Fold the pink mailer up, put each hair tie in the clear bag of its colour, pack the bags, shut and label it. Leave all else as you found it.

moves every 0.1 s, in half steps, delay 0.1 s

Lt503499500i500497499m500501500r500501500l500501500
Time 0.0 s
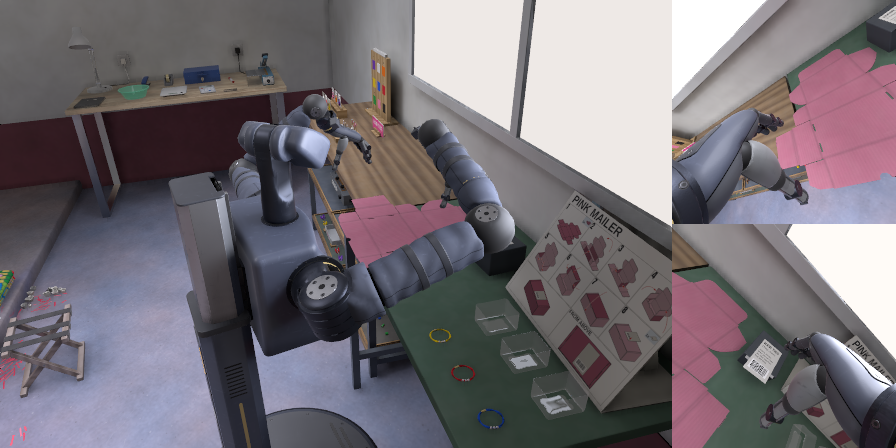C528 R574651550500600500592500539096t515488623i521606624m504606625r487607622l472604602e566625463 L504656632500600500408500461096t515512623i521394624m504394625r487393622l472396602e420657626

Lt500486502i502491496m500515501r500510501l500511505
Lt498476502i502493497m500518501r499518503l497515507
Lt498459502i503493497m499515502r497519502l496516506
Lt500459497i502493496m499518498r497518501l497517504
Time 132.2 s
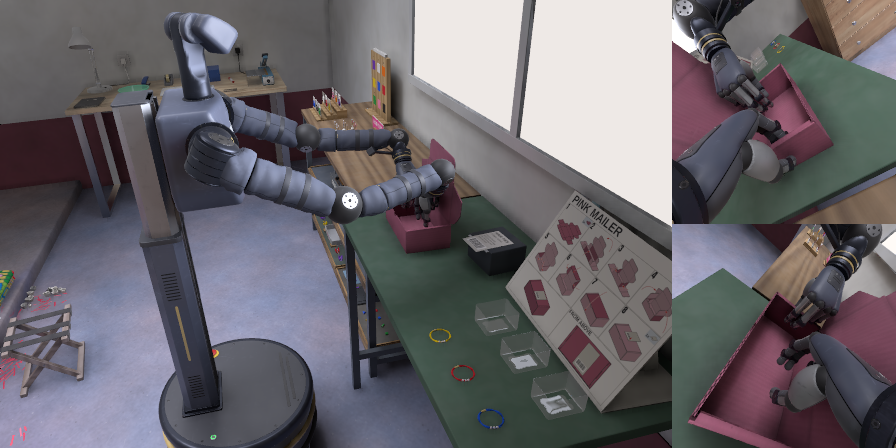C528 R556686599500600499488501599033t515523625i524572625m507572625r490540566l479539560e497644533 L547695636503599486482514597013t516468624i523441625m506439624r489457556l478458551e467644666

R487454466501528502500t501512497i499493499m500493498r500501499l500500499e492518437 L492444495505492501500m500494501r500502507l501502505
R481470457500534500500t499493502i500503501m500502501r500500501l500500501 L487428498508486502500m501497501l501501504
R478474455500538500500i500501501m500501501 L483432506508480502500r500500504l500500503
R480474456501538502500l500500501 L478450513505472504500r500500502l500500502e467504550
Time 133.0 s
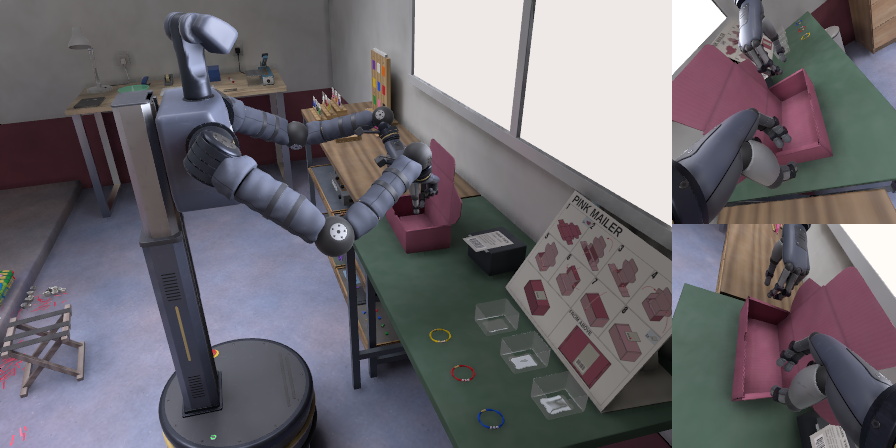C528 R549671581500600499538501593029t515525624i523570626m507569625r490540566l479539560e489653507 L540676641502600494450506586029t515475624i523431625m507431625r490459565l478460558e454647685

R481482446500538500500 L471476525503462505500r500501501
R481486441501538502500 L472478526502462503500l500501501
R478490436501538502500 L472478526504462502500
R478494432498538501500 L466478529504464502500
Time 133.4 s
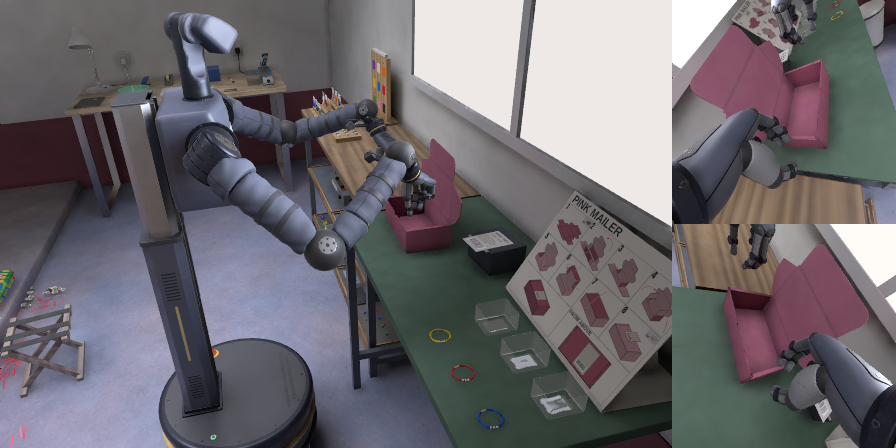C528 R544667569500600500563500578029t515525624i523570626m507569626r490540566l479539560e482655495 L533671647501600498427502569029t515476624i523431625m507431625r490460566l478461559e445648693

R478496432498538501500 L461478533502464503500
R478496432498538501500 L455480538501462502500
R479496431500536500500 L450482544501462502500
R478496429500536500500 L443484546501462502500
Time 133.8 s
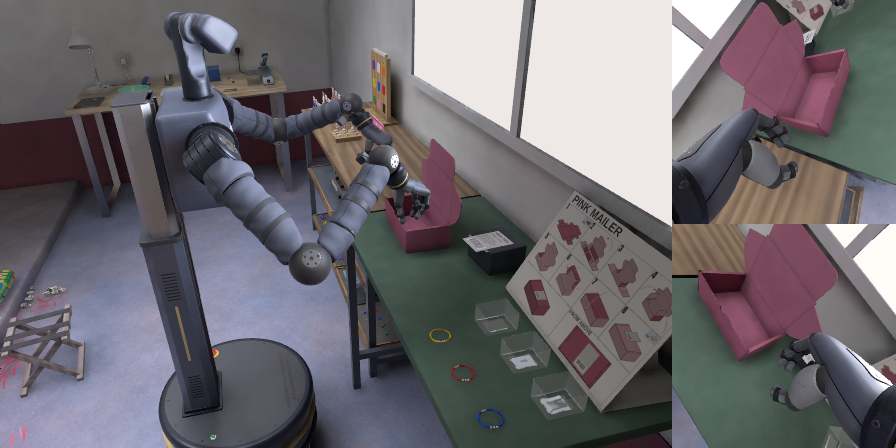C528 R539666554500600500583500556029t515525624i523570626m507569626r490540566l479539560e474655484 L524666655501600500411501546029t515476624i523431625m507431625r490460566l478461559e435647700

R477496430498538501500 L440484548501462502500
R478496432498538501500 L438484551500464500500
R479496431498538501500 L438484551500464500500
R484498449500528500500 L438484551499462503500
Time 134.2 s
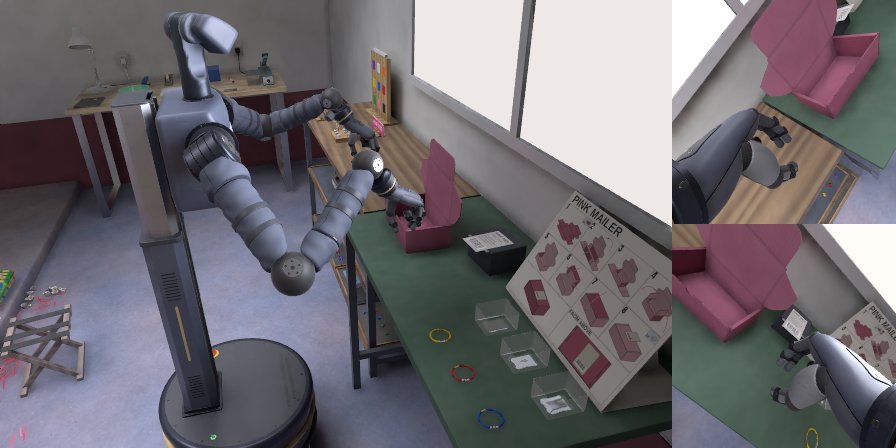C528 R534665539500600500595500531029t515525624i523570626m507569626r490540566l479539560e466654474 L511662666501600500402501519029t515476624i523431625m507431625r490460566l478461559e421644709

R492500479500512500500 L439486550499462503500
R500500496 L456490536501472502500
L481496516
L498500504
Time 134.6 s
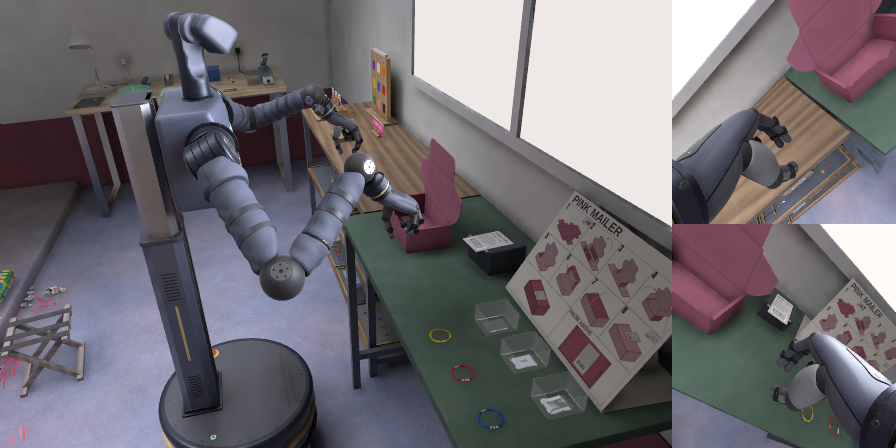C528 R532664534500600500598500522029t515525624i523570626m507569625r490540566l479539560e464653473 L500659676500600500400500495029t515476624i523431625m507431625r490460566l478461559e411639713

hold
hold
hold
hold
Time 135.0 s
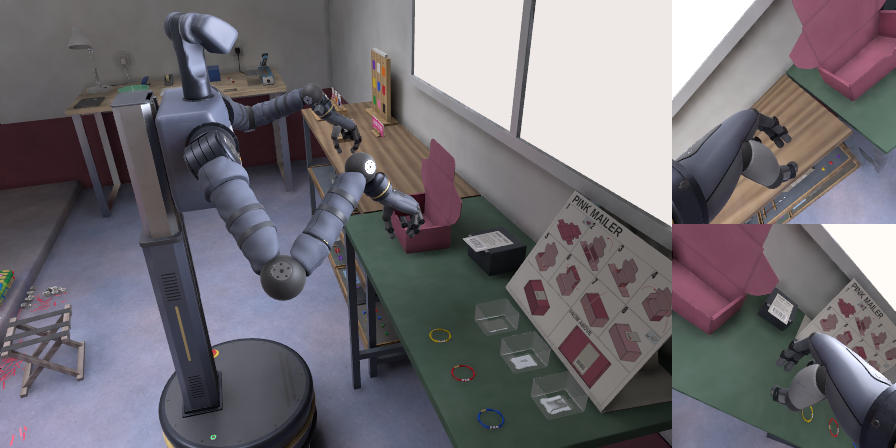C528 R532665534500600500598500522029t515525624i523570626m507569626r490540566l479539560e464653473 L500660676500600500400500495029t515476624i523431625m507431625r490460566l478461559e411639713

L498498501
L497496502
hold
hold
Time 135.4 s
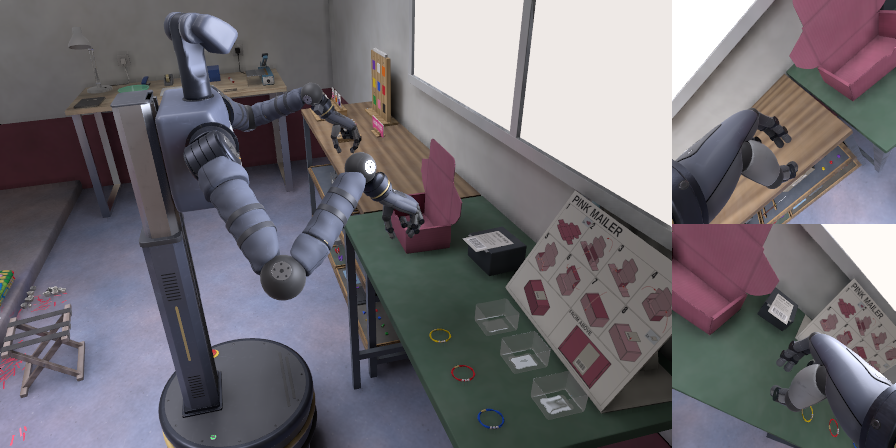C528 R532665534500600500598500522029t515525624i523570626m507569626r490540566l479539560e464653473 L500659676500600500400500496029t515476624i523431625m507431625r490460566l478461559e410638713

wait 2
Rt500497501i500503501m500498499
Rt500487502i498514502m499486489
Rt500475501i496527500m499475471
Rt500469498i494530497m499478459
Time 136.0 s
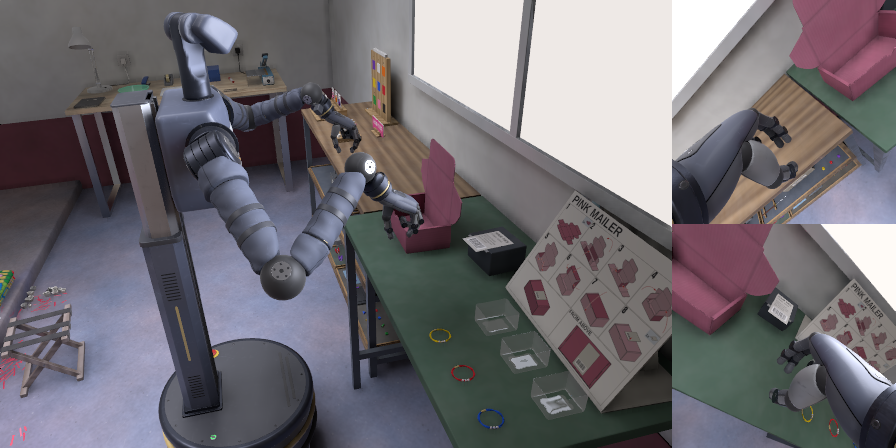C528 R532665534500600500598500522046t515508626i521589627m505549606r490540566l479539560e464653473 L500659676500600500400500496029t515476624i523431625m507431625r490460566l478461559e410638713

Rt500475497i494522496m501489462
Ri495511497m501497481
Rm501498493
Rm500500496
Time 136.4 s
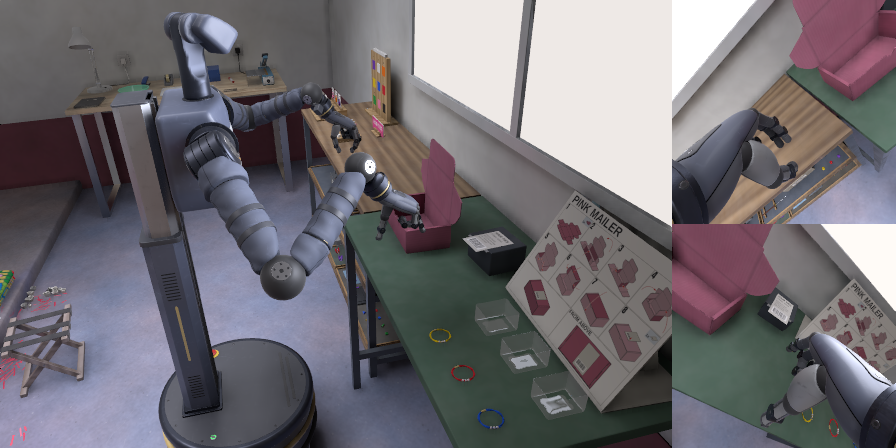C528 R532665534500600500598500522070t514489623i515606624m506542578r490540566l479539560e464653473 L500659676500600500400500496029t515476624i523431625m507431625r490460566l478461559e410638713

Rt501499500
Re499516514
Re497534530
Re496542540
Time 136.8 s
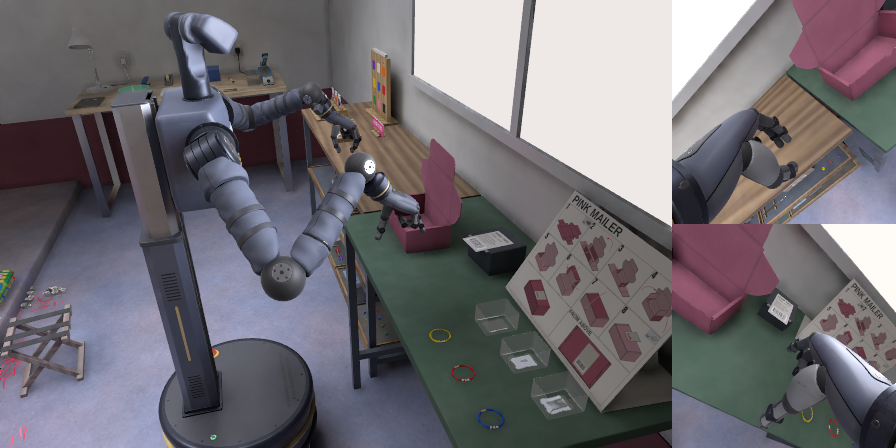C528 R532665534500600500598500522072t515488623i515606624m506543574r490540566l479539560e464657476 L500659676500600500400500496029t515476624i523431625m507431625r490460566l478461559e410638713

Re496538540
hold
hold
hold
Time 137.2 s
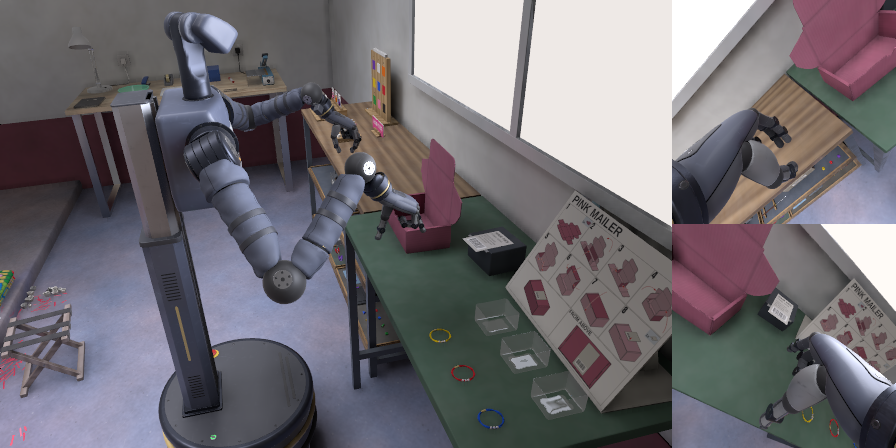C528 R532665534500600500598500522072t515488623i515606624m506543574r490540566l479539560e463662481 L500659676500600500400500496029t515476624i523431625m507431625r490460566l478461559e410638713

hold
R500500500 B501500492
B504500476
R501500497 L502500496 B508500457
L504500495500500500500 B510500444
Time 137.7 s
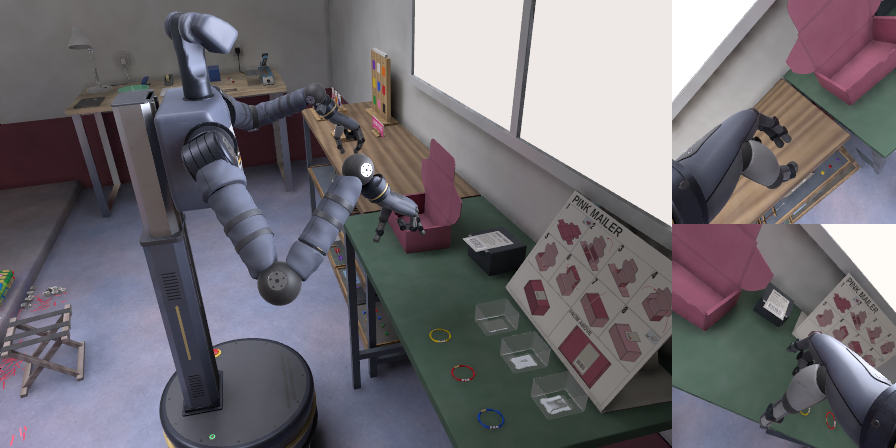C528 R530664526500600499599500515072t515488623i515606624m506543574r490540566l479539560e458662477 L508659669500600500400500502029t515476624i523431625m507431625r490460566l478461559e421638712

R501504495 B511499438
L501500497 B511499437
B510499444
B507500456
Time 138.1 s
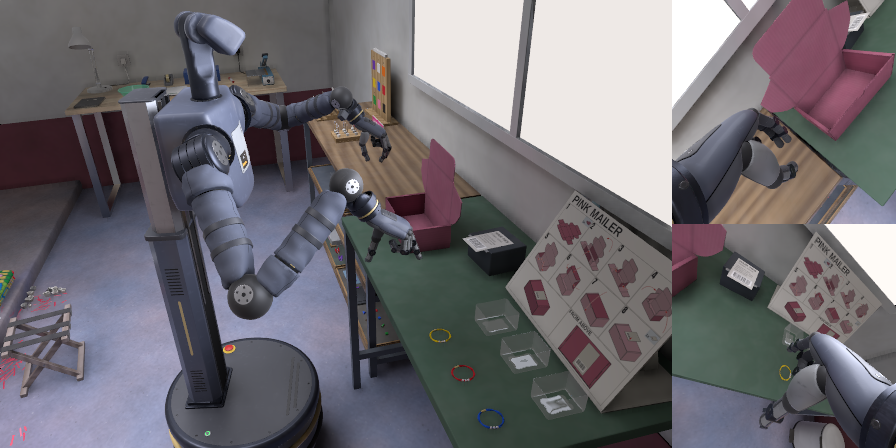C528 R523665501500600500600500497072t515488623i515606624m506543574r490540566l479539560e443662467 L527659647500600500402500521029t515476624i523431625m507431625r490460566l478461559e450639705

R501498502 L499500503 B505500472
B503500490
R500498504 L497500507 B509500510
L498500504 B520500530
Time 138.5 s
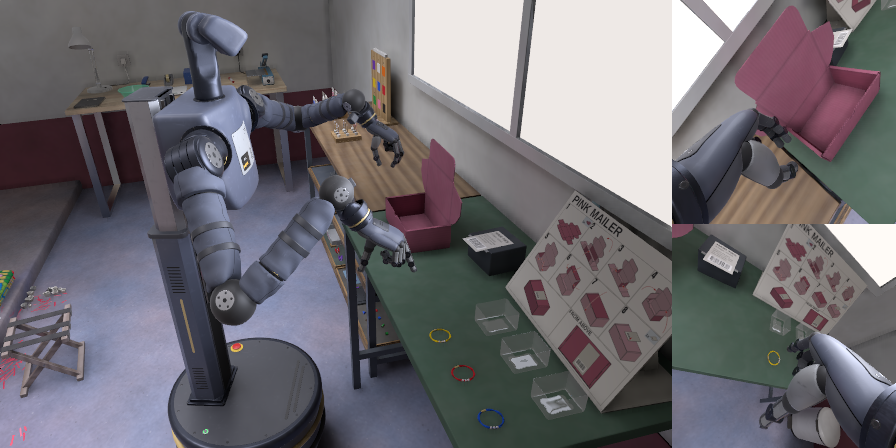C528 R524664498500600500600500494071t515488623i515606624m506543574r490540566l479539560e441662465 L532659643500600500403500523029t515476624i523431625m507431625r490460566l478461559e457638703

R506502506 L504502502 B533501546
L509506504 B543502557
B548503563
B548503563
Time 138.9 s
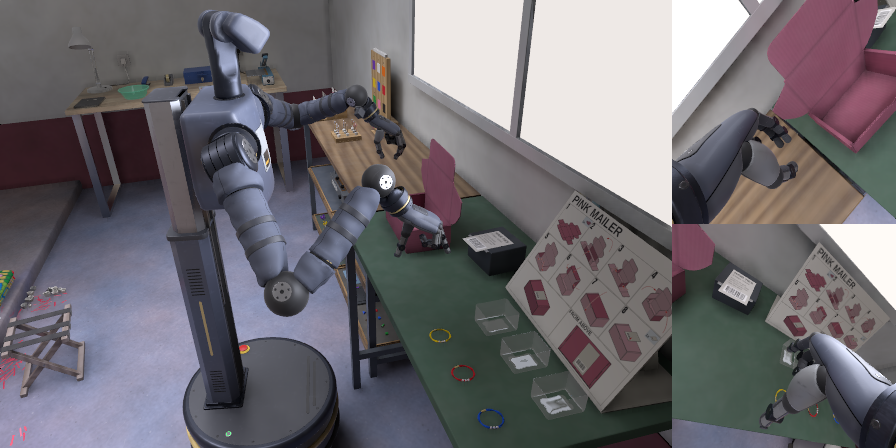C528 R552665517500600500600500509071t515488623i515606624m506543574r490540566l479539560e477662473 L538659662500600500400500508029t515476624i523431625m507431625r490460566l478461559e453638711

B543502556
B534501545
B523501530
B510500514
